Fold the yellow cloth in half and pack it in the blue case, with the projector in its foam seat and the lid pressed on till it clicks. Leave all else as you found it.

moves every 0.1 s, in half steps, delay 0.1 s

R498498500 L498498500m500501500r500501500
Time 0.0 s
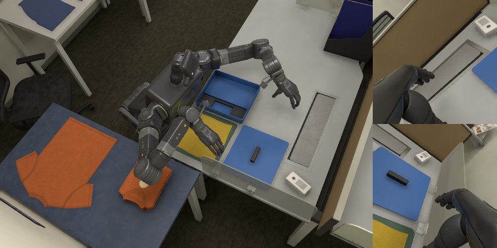C560 R490843418500600500580500440096t515488623i521606624m504606625r487607622l472604602e422812373 L583844474500600500420500560096t515512623i521394624m504394625r487393622l472396602e562835557

R504498504t500506501i500494501m500494500r500494500l500496502 L500496498500504500500t500494501i500506501m500506500r500506500l500504502
R517498509500502500500t500511501i500489501m500488500r500488500l500491504 L504496496500510498500t500489501i500511501m500512500r500512500l500509504
R540496517500504498500t500512501i500488501m500488500r500488500 L509494489498518498500t500488501i500512501m500512500r500512500
R565496526498508498500t500512500i500488500m500488500r500488500 L515494485498526498500t500488500i500512500m500512500r500512500l500504502
R588496537498510498500t500512500i500489500m500488500r500488500l501495503e592460536 L519494482496530498500t500488500i500511500m500512500r500512500l501505503
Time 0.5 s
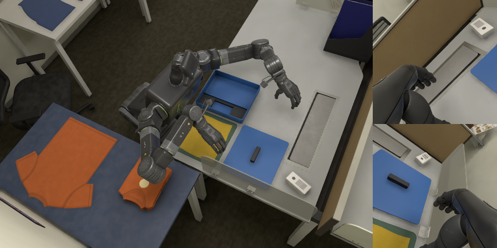C560 R496843420501600500579499438079t515500624i521593626m504594625r488594622l472596606e426811374 L584843472500600500426501567079t515500624i521407626m504406625r488406622l472404606e562836557

R602496541498512498500t500512500i500489500m500488500r500488500l501490503e597450550 L521494482496532498500t500488500i500511500m500512500r500512500l501510503
R606492543498512496500t500512500i500489500m500488500r500488500l500488502 L519492482496532498500t500488500i500511500m500512500r500511500l500512502
R608494543498512496500t500506500i500498500m500499500r500495500l500490501 L516494480498534498500t500494500i500502500m500501500r500505500l500510501
R608492543498512496500t501518497i500491499m500496499r500496500l500493500 L518490480498532498500t501482497i500509499m500504499r500504500l500507500
R606494543498512496500t500501500i500497500m500497500 L516492480498532498500t500499500i500503500m500503500l500503500
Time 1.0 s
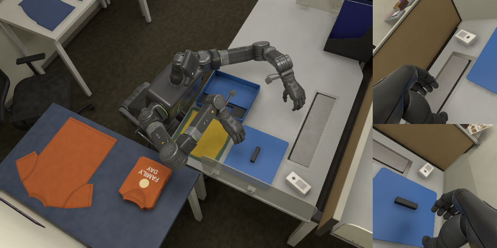C560 R522842430501600498572498431049t515516624i521579626m504580625r488578622l472582609e450803386 L590842468501600497447503585049t515484624i521421626m504420625r488421622l473418609e562837555

R606494545497512494500t500506499i500494499e589492577 L516492480498532498500t500494499i500506499l500502500
R606496543497512494500t499494501i500502500e583496581 L516492480496532498500t499506501i500499500l500501500
R602494539497512494500i500502500e573500580 L516492480496532498500
R593494536498512496500t500496501e565500583 L516492480498532496500
R575496530498510496500 L515494483498528496500i500499500
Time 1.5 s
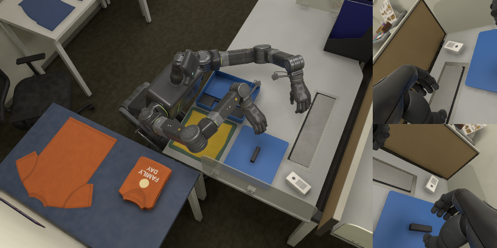C560 R548841440503600495565494424042t515519624i521576625m504576625r488577622l473579609e472801404 L595841463501600494472506596042t515481624i521425625m504424625r488423622l473421609e563837549

R550496520 L511492487498522498500
R525496510 L505494492498514500500
hold
hold
hold
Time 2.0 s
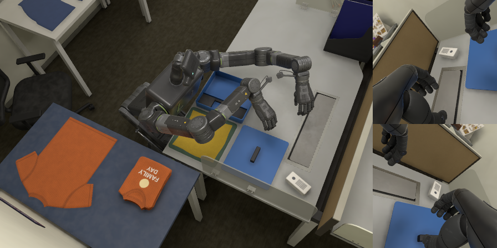C560 R558840444504600494562493422043t515518625i521576625m504576625r488577622l473579609e479802415 L597841460501600493486507599043t515482624i521424625m504424625r488423622l473421609e563836544

hold
hold
hold
R496496498 L496496500
L494494501
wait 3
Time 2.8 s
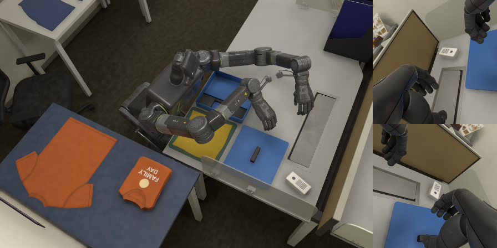C560 R558840444504600494562493422043t515518625i521576625m504576625r488577622l473579609e479802415 L597840460501600493486507599043t515482624i521424625m504424625r488423622l473421609e563836544

B499500499
B496502494
B490506485
R494496503 B482510474
B475514463
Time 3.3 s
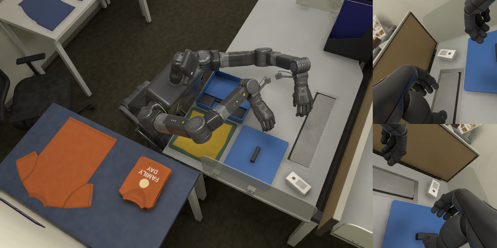C560 R555841442504600494560493420043t515518625i521576625m504576625r488577622l473579609e476801416 L594840458500600493489507599043t515482624i521424625m504424625r488423622l473421609e563836543

B469518453
B463522445
B458526438
B454529431
B451531425
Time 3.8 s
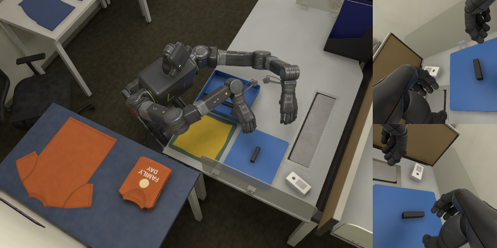C560 R532840441503600494543493410043t515518625i521576625m504576625r488577622l473579609e452801428 L574840448499600493508507599043t515482624i521424625m504424625r488423622l473421609e560836538

B448533420
B447533419
L498498500 B446534419
B446534418
R498498500 B447534419
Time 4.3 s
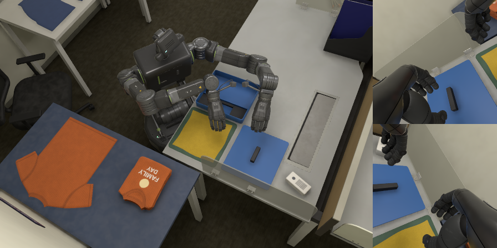C560 R498840445501600493515493401043t515518625i521576625m504576625r488577622l473579609e419801456 L541840441497600494536507593043t515482624i521424625m504424625r488423622l473421609e553836531

B450532423
B452530427
B455527432
B460524440
B466521448
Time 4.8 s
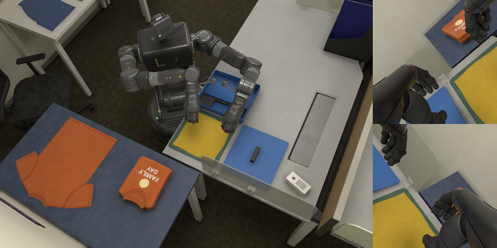C560 R470840458499600493488493401043t515518625i521576625m504576625r488577622l473579609e395802490 L509840442495600494560507580043t515482624i521424625m504424625r488423622l473421609e545836525

B471517456
B477513467
B484509478
B492504488
hold
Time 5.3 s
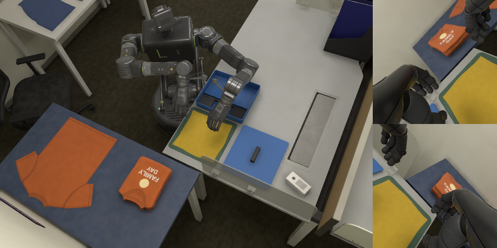C560 R458840467498600493476493403043t515518625i521576625m504576625r488577622l473579609e387802511 L495840446495600495570507571043t515482624i521424625m504424625r488423622l473421609e541836523

hold
hold
hold
hold
hold
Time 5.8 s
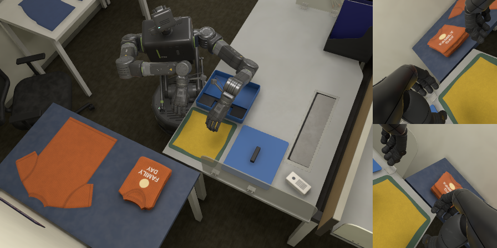C560 R457840467498600493475493403043t515518625i521576625m504576625r488577622l473579609e387802512 L494840446495600495570507571043t515482624i521424625m504424625r488423622l473421609e540836523

hold
hold
R498508502 L498508502
R500522504 L500520504
R502544502 L502542504
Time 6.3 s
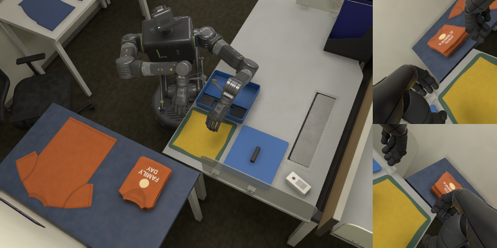C560 R457841467498600493475493403043t515518625i521576625m504576625r488577622l473579609e387802512 L494841446495600495570507571043t515482624i521424625m504424625r488423622l473421609e541836524

R502560502 L502560504
R502572502 L502572502
R502574502e501536488 L502574504
R502574502500498500500e503540488 L504574504500498500500
R502574502e503558484 L504574504
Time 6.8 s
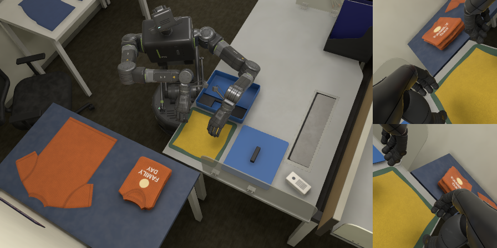C560 R458858467498600493476493403043t515518625i521576625m504576625r488577622l473579609e387809509 L496857446495600495570507571043t515482624i521424625m504424625r488423622l473421609e544844527

R502576502e505566484 L502574504
R502576502e505570486 L502576504
R502570502e505568490 L502572504
R502570504 L502570504
R502562502e504558496 L502560502
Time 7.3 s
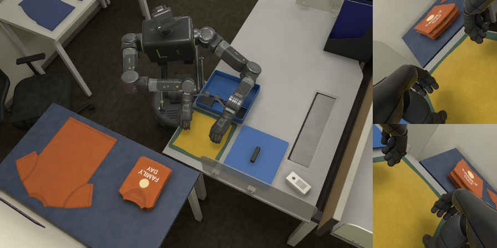C560 R459876467498600493476493403043t515518625i521576625m504576625r488577622l473579609e387824505 L497877447495600495569507572043t515482624i521424625m504424625r488423622l473421609e547853532

R500550502e502556498 L500550502
R498536502 L500536502
R498524502 L498524502
R498514500 L498514502
R498510502 L498510502
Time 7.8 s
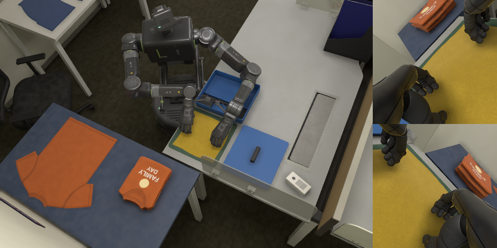C560 R460887467498600493476493403043t514518625i521576625m504576625r488577622l473579609e388835505 L497887447495600495569507572043t515482624i521424625m504424625r488423622l473421609e547858534

hold
R498510500500500500500t501499500 L498508500
Lt501501500
hold
Rt501499500 Lt501501501
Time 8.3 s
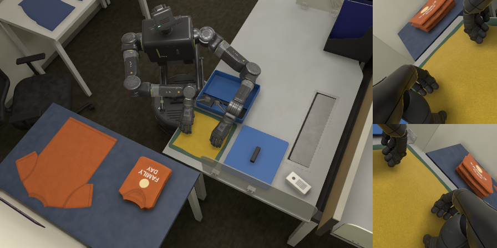C560 R460887467499600493477493403043t514518624i521576625m504576625r488577622l473579609e388836505 L497887447495600495569507572043t514482624i521424625m504424625r488423622l473421609e547858534

R496508496 L496506496
R491504491t502499501 L493502491t501501501
R486502483t502499501 L488502483
R484502479 L486502479t501498500
R484502477t500505500 L486504479
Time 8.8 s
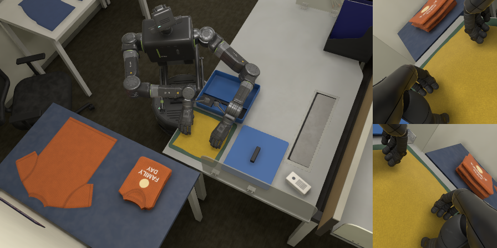C560 R459887465499600494477494403050t516511625i521576625m504576625r488577622l473579609e387836505 L496887445495600496569507572050t517489625i521424625m504424625r488423622l473421609e545858532

R484504475t500509500 L486504479498500500500t498491499
R482504475t499512499 L484504477t497488499
R482504475t499514499 L484502477t497487499
R482504475t498515499 L484502479t497487499
R484504475t498515499 L486502479t499493499i500502500m500502500r500505500l500505500
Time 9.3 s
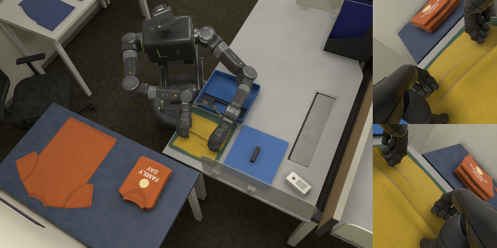C560 R456887460499600494477494403050t517511625i521576625m504576625r488577622l473579609e385836504 L493887440495600496569506572047t515486625i521424625m504424625r488423622l473421609e541858528

R484502481500500500500t498515499 L486500483500500500500t500496500i500499500m500499500r500501500l500501500
R489500489504500500500t499514498 L491498489504500496500t500497500i500499500m500499500r500499500l500499500
R494498497506500499500t500504499m500499500r500496500l500496500 L496496498505500493500t500498500i500500501m500501500r500502500l500502500
R500496504t500503500i500496500m500497500r500493500l500492500 L499496506t500493500i500503500m500503500r500505500l500506500
R503494512t500499501i500498500m500498500r500498500l500498500 L503494514t500497500i500502500m500502500r500502500l500502500
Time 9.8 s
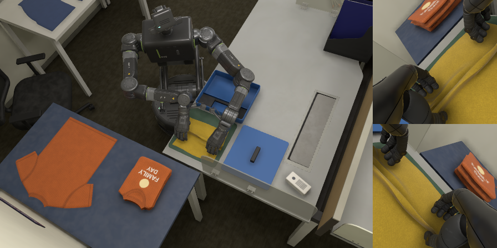C560 R454887457499600498477497403038t515523624i521576625m504576625r488575622l473577609e384836504 L492887436498600499569502572044t515483624i521424626m504425625r488426622l472424609e537857524

R505496516t500501501i500495500m500495500r500497500l500498500 L505496516t500495500i500505500m500505500r500502500l500502500
R505496514t500503500i500495500m500495500r500496500l500496500 L505496514t500495500i500505500m500505500r500504500l500504500
R503498512t500504500m500495500 L503498512i500505500m500505500
R503502510t500504500i500495500m500495500r500495500l500495500 L503500510t500495500i500506500m500505500r500505500l500505500
R501506508t500504500i500496500m500495500r500496500l500496500 L501506508t500495500i500505500m500505500r500504500l500504500
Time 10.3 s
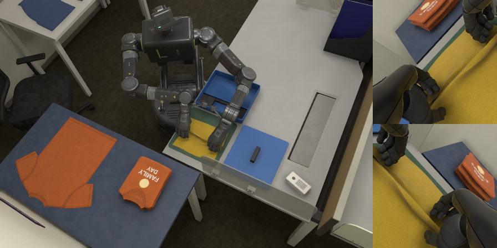C560 R456887459499600497477497403028t515526624i521569625m504569625r488568622l472570609e385836504 L493887439498600498569503572029t515475624i521431626m504432625r488432622l472430609e539857526

R500506504t500503500i500495500m500496500 L498506504i500504500
Rt500503500i500499500m500499500r500496500l500496500 Lt500497499r500506500l500506500
Rt501508498i500497499m500498499r500495500l500495500 Lt501491498i500505499m500502499r500506500l500506500
Rt501501500i500499500m500499500r500498500l500498500 Lt501486496i500508498m500504499r500505500
Rt501505499i500497500m500498500r500497500l500497500 Lt501487497
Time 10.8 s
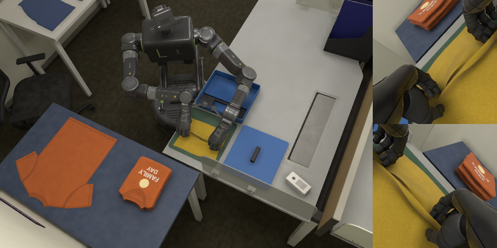C560 R456887460499600497477497403018t514530624i521564625m504564625r488561622l472563609e385836504 L493888440498600498569503572016t515468623i521437625m504437625r488440622l472438609e540857527

R496504500t501499500m500496500r500495500l500496500 L498502502500500500500t501492498i500507498m500503499r500502500l500501500
Ri500496500m500495500l500495500 Lt500496499m500503499r500502500l500502500
Ri500496500m500495500r500494500l500495500 Lt500497499i500504499r500502500
Ri500496500m500495500r500494500l500495500 L500500502t500497499m500503500r500502500l500502500
Ri500496500m500495500r500494500l500495500 Lt500497499i500505499
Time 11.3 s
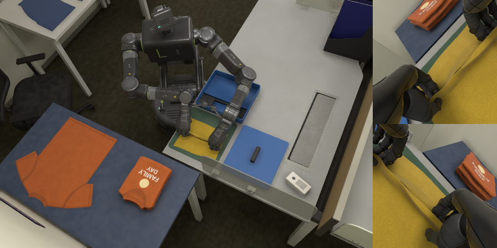C560 R456887460499600497477497403014t515529624i521559625m504558625r488555622l472557609e385836504 L493888440498600498569503572002t516458621i521442624m504441624r488443622l472441609e540857527

Ri500496500m500495500r500494500l501495500 Lt500496499r500502500l500501500
Ri500495500m500495500r500495500l501495500 Lm500502500l500501500
Ri500495500m500495500l500496500 Li499505499r500502500l500502500
Ri500495500m500494500 Lt500495499m500503500
Ri500495499m500499499 Li499506498m500503499
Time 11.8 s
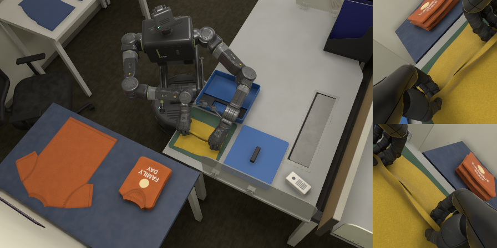C560 R456887460499600497477497403009t515528624i521553626m504552626r487547622l472550609e385836504 L493888440498600498569503572001t516458621i521443625m504442625r488445622l472443609e540857527

Ri500495499m500500499 Li500506498r500501500l500501500
Rt500507499i500498499m500497499 Lt501494498m500503499r500502500l500502500
Rt501512498i499496498m500496499 Li500507498
Rt501516496i499494497m500494498
Rt501516496i500495498m500495498 Lt500494498m500502500
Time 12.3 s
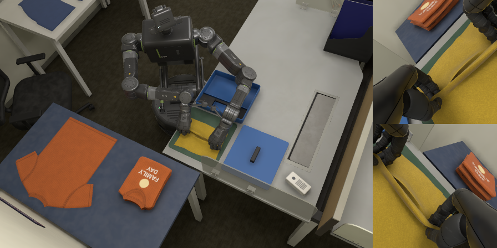C560 R456887460499600497477497403000t515532624i520546624m504548625r487547622l472549609e385836504 L493888440498600498569503572000t516457622i521443625m504444624r488447622l472446609e540857527

R498502500i500495498 L500500502m500502500
R498496500t501516496i499494498m501497500e500492500 L500496502r500501500
R498490500m501497499 L500488502t500493498i499508498l501501500e502490498
R496480500i499493497 L498478502m500502499
R496472502m500496498 L498468502
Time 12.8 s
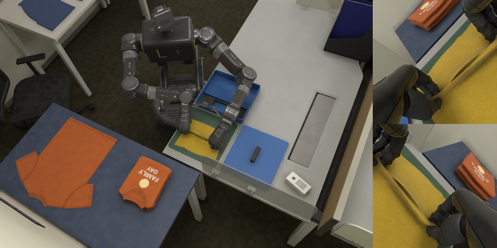C560 R456886460499600497477497403000t515535624i520548625m504547625r487547622l472549609e385835504 L493887440498600498569503572000t516457622i521444625m504446624r488448622l472446609e540857527

R496464502 L496464502t501492497i500508497m500502499r500501500l500501500
R498466502 L498464502
R498466502 L498466502
R498476502t501514495 L498474502
R498486502 L498484500
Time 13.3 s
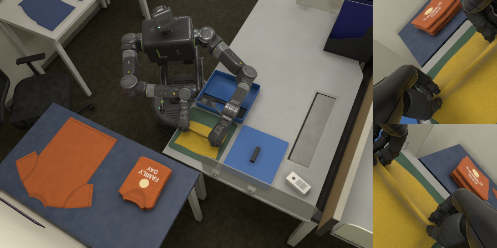C560 R456879460499600497477497403000t515536624i521549625m504546625r487547622l472549609e385831504 L493879440498600498569503572000t516457622i521444625m504446624r488449622l473447609e540853526

Lr500501500
L498498502
hold
hold
hold
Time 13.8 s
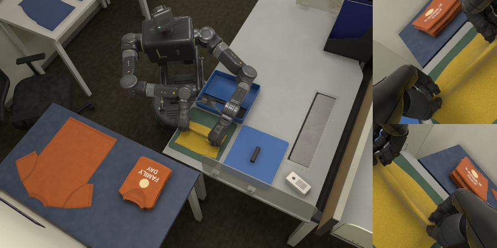C560 R456878460499600497477497403000t515536624i521549625m504546625r487547622l472549609e385831504 L493878440498600498569503572000t516457622i521444625m504446624r488450622l473447609e540853526

hold
R498486502 L498486502
R498470502 L498468502
R498440502 L498438500
R498418502e505456506 L498416502
R498402502e509434509 L498400502
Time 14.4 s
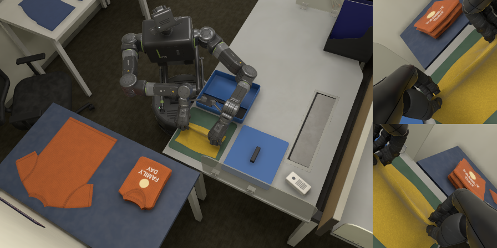C560 R456873460499600497477497403000t515536624i521549625m504546625r487547622l472549609e385828505 L493873440498600498569503572000t516457622i521444625m504446624r488450622l473447609e540850525

R499396506e509420515 L501396506
R502398524500502500500e508414521 L502398520500502500500
R508408547500506500500e514416527 L503408540500506500500
R515438581500512500500e519424528 L506438568500512500500
R521466607500514500500e523440528 L510464589500514500500
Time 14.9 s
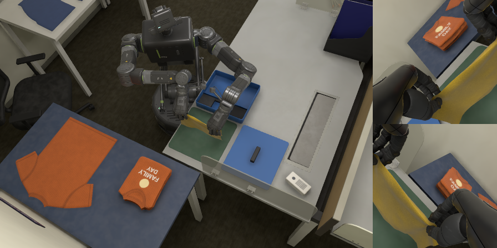C560 R457849464499600497475497403000t515536624i521549625m504546625r487547622l472549609e386809509 L494849443498600498570503571000t516457622i521444625m504446624r488450622l473447609e539839522

R522490617500514500500e531450527 L512490595500516500500
R521496607500514500500e533458527 L510498589502514500500e548512548
R513500581502512500500e526462526 L506502566502512500500
R507498552502508500500e520468522 L502498542
R502498526e513480515 L498498522500504500500
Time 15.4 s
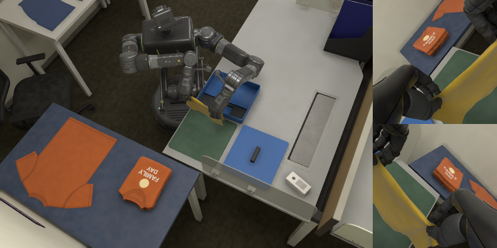C560 R462845488499600497464496407000t515536624i521549625m504546625r488547622l472549609e392796516 L497845463498600498578503563000t516457622i521444625m504446624r488450622l473447609e550840533

hold
hold
L498498500
hold
hold
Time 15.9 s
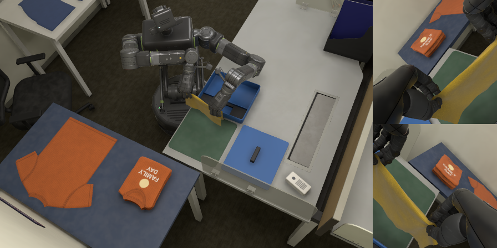C560 R463845491499600497462497407000t515536624i521549625m504546625r488547622l472549609e394793518 L497845466498600498579503561000t516457622i521444625m504446624r488450622l473447609e551841534

hold
hold
hold
B496503501
B488508504
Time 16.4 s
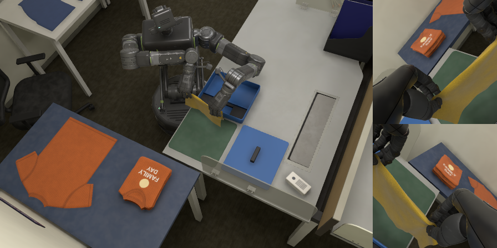C560 R463845491499600497463497407000t515536624i521549625m504546625r488547622l472549609e394793518 L497845466498600498579503561000t516457622i521444625m504446624r488450622l473447609e551841534

L501496506500500500500 B477515508
B468522512
B459528514
R500498504 B453532516
B447535518
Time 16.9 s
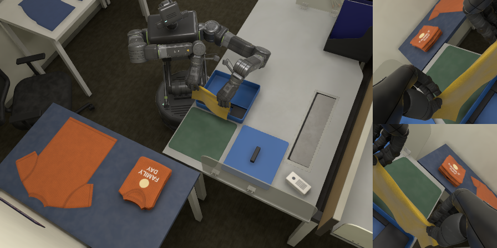C560 R475845506499600497466497406000t515536624i521549625m504546625r488547622l472549609e406793530 L510845481498600498577503564000t516457622i521444625m504446624r488450622l473447609e562840551

B445536519
B445537519
B445537519
B449534517
L498498500 B455530516
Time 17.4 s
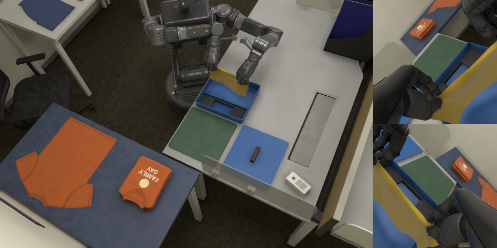C560 R500845538499600497472497404000t515536624i521549625m504546625r488547622l472549609e429793557 L537845516498600498572503569000t516457622i521444625m504446624r488450622l473447609e584841589

B463525513
B471519510
B481513506
B492506503
hold
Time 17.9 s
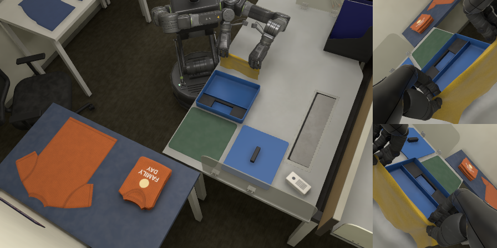C560 R515845559499600497476497403000t515536624i521549625m504546625r488547622l472549609e442793575 L552845539498600498569503572000t516457622i521444625m504446624r488450622l473447609e596841613

hold
hold
hold
hold
hold
